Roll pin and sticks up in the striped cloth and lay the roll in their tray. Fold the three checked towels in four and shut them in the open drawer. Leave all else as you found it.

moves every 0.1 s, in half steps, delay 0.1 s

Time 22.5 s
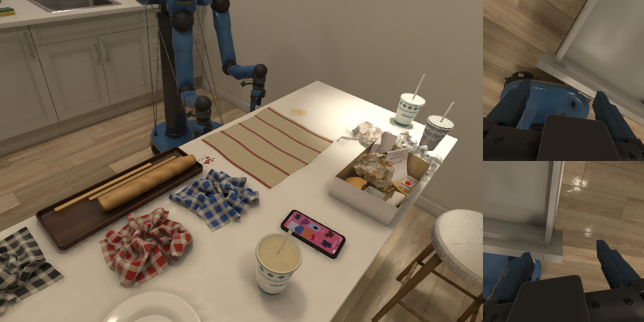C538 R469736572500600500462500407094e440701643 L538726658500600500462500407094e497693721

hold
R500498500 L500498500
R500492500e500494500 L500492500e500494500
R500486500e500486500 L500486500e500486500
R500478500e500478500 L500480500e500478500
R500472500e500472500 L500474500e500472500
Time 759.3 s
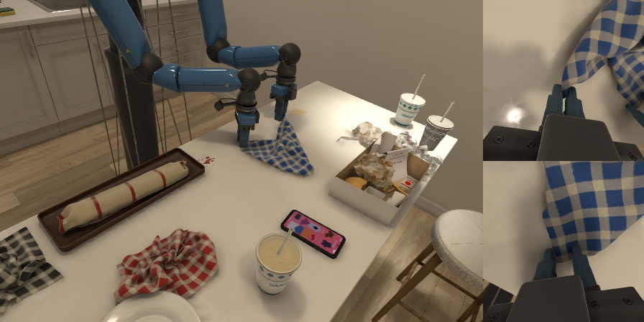C538 R513660474501600500520499402025e433604487 L547649502500599485432489428009e485610559

R498506502
R498506502500500502504
hold
R498504502502500500497
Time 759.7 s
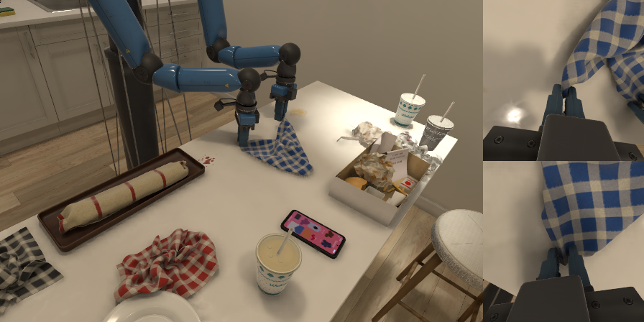C538 R513660474500600499520499402017e434603487 L546649502501599485432489428009e485610559

hold
R498506500
R498506500500500502495
hold
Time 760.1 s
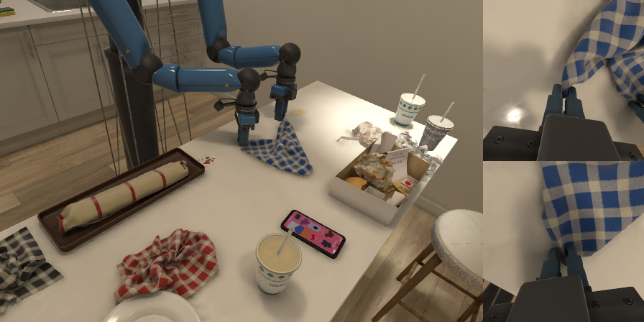C538 R513660474501600500520499402015e434603487 L546649502501599485432489428009e485610559

hold
R498504500502500500496
hold
hold
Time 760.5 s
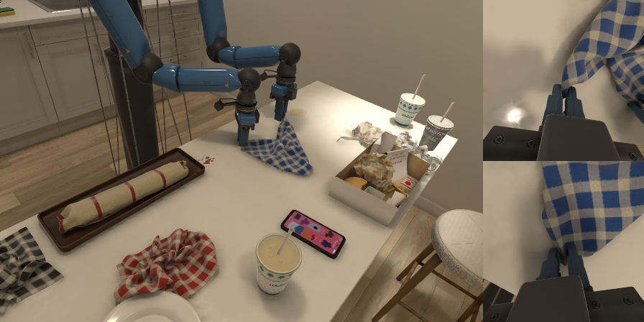C538 R513660474501600500520500402014e433604487 L547649502500599485432489428009e485610559

R498506500
hold
hold
R498504500500500502497
hold
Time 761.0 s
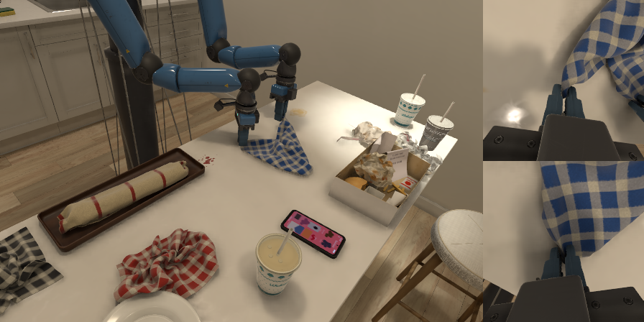C538 R513660474501600500520500402006e434603487 L547649502501599485432489428009e485610559

R498506500
hold
R498506502500500500497
hold
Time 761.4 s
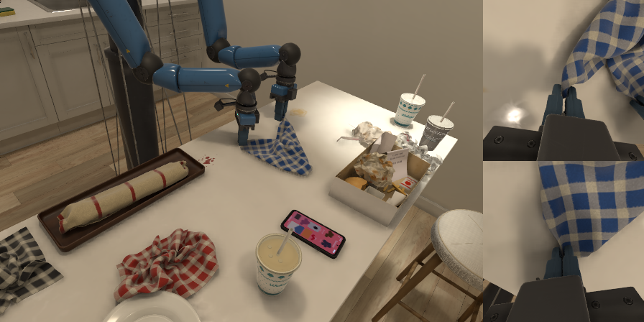C538 R513660474500600500520499402003e434603487 L546649502501599485432489428009e485610559

hold
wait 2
R498506500502500500505
hold
hold
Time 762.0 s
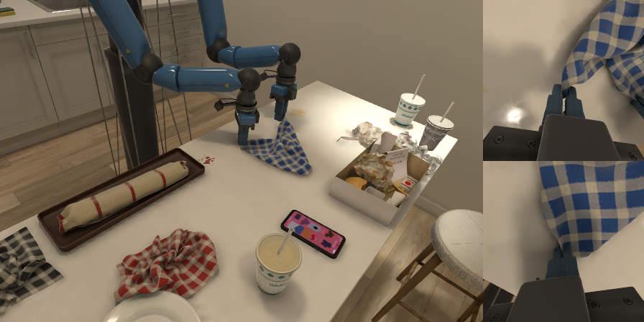C538 R513660474501600500520500402003e433604487 L547649502501599485432489428009e485610559

R498506500500500502500
hold
hold
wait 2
R494496494500492500500
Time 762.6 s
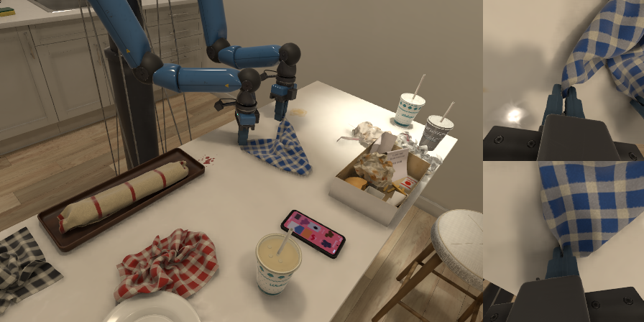C538 R513660474500600500520500402003e434603487 L547649502501599485432489428009e485610559

R489486489498486498500 L502496500500500498500
R489472479496478496500 L504490500500500494500
R486460473492472494500 L504486502500500494500
R486454471490472493500 L504484502500500492500
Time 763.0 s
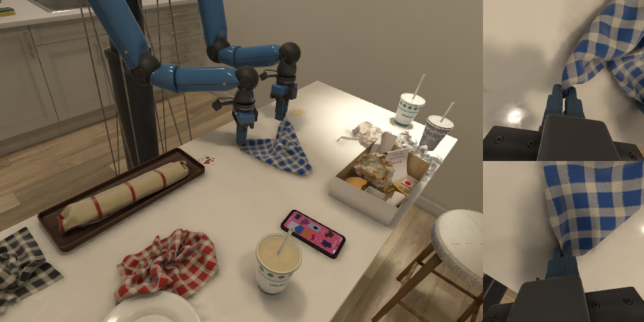C538 R511656472502600498529498404003e431605487 L547648502502599485432490428009e485610559

R488452471488474493500 L506478502497498490500
R492450466486476493500 L510470499493498488500
R494448464483478491500 L516464499493500486500
R496448462483478489500 L520458497493500484500
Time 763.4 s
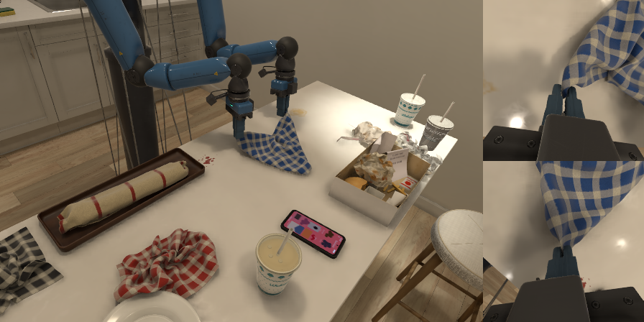C538 R508644464510599489549485414003e426607487 L549642502511598481432494427009e483610560

R500446460481478489500 L520452497491498484500
R502444460481480489500 L520446495491498486500
R504444462481480489500 L522446493491498486500
R506444464481478489500 L522446491493500486500
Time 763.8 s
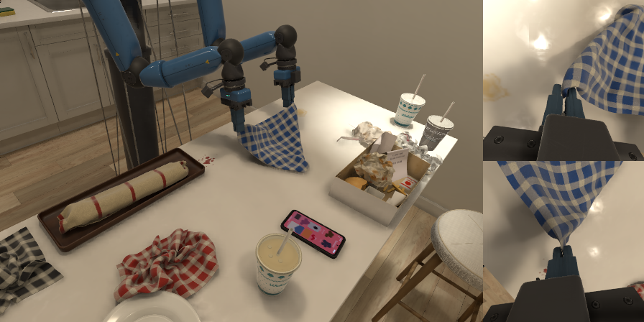C538 R508634456520596480559472425003e425607486 L553633501521595476432497427009e484610560

R510444465483480491500 L521446489493500486500
R512444465485488491500 L521446487491498486500
R512446467489496491500 L519448485491498490500
R514446469491500490500 L519448481491500490500
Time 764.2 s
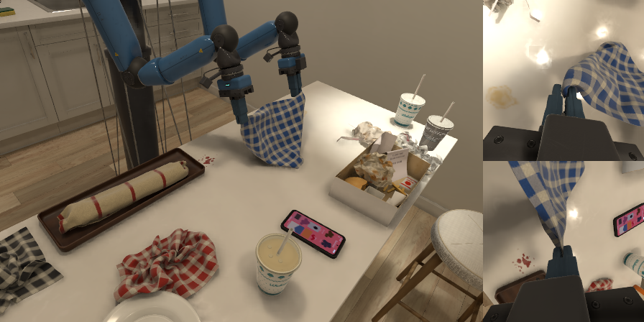C538 R511620447531590471566457438003e426606484 L558619499532590470432499426009e488609557

R516446467491500490500 L523448479491500490500
R516446467492500492500 L525448477492500492500
R518446467492500492500 L525446475494500492500
R520446467491500490500 L527446473493500490500
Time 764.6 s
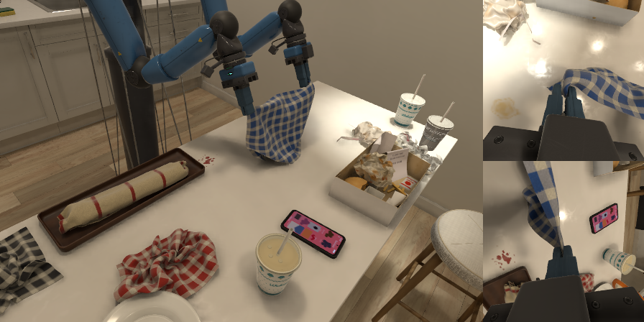C538 R514608440537586465563449441003e432604481 L563608494537586465432499426009e493606552

R522446467491500490500 L528446470491500490500
R524446467491500490500 L528444468491500490500
R524448469492500492500 L528444466492500492500
R521458475494500494500 L523456473494500494500
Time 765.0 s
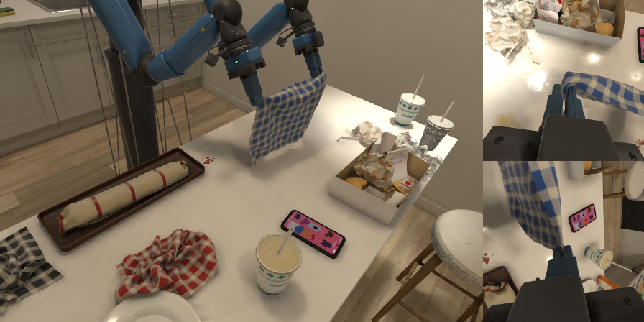C538 R519596433543581460559442445003e438600477 L570596487543581460432500426009e500602546

R517470483496500494500 L517468481496500494500
R510482491 L507482490496500496500
hold
hold
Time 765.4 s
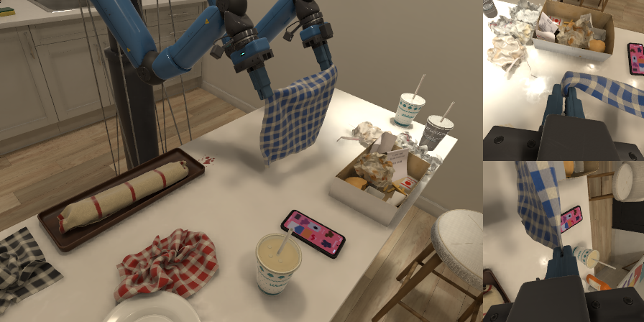C538 R522591429545579458558439446003e441598476 L573590483545579458432499426009e503600544

hold
hold
hold
hold
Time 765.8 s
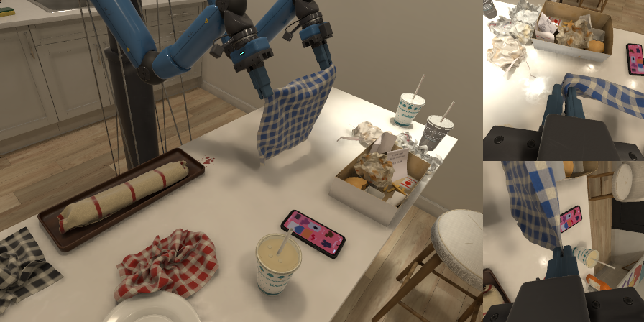C538 R522590430545579458558438446003e441598476 L573590483545578457432499426009e502600544

hold
hold
hold
hold
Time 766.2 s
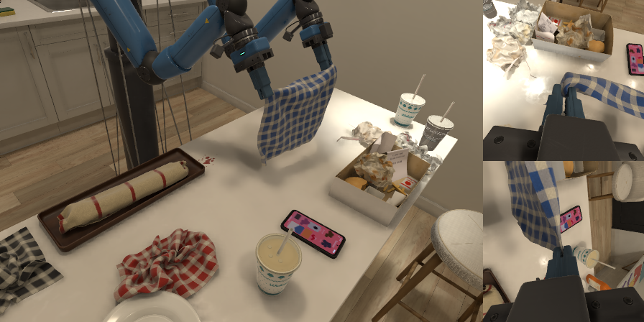C538 R522591430545579458558438446003e441598476 L573590483545578458432499426009e502600544

hold
hold
hold
R488498509 L491498511
